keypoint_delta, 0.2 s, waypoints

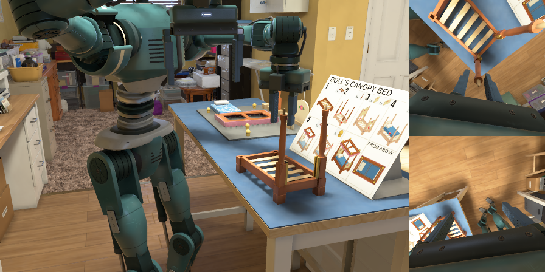R -2 101 679, 0 100 0, -98 0 -22, 110. L 187 237 882, 1 100 1, 78 -1 -63, 34. Base. Camera 462, 0 30 95, 100 1 0

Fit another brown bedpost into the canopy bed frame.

R500500500500500503501500499 L508452546506501496494501506 B500500500
